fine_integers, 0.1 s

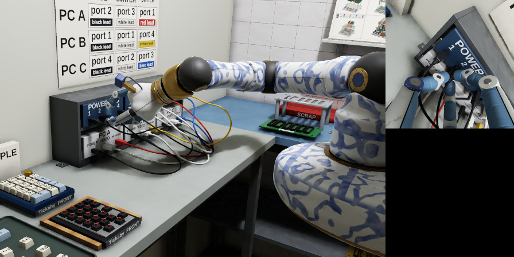R 608 193 118, 83 15 -53, 33 -91 27, 7, tips 0 -9 146, 13 8 146, -8 5 146. Base. Camera -35 862 383, 50 -82 -29, -84 -54 6
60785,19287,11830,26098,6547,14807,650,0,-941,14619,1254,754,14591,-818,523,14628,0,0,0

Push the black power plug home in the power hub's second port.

61083,19354,12014,26099,6547,14806,0,0,-529,14440,923,527,14417,-399,220,14374,3,0,0
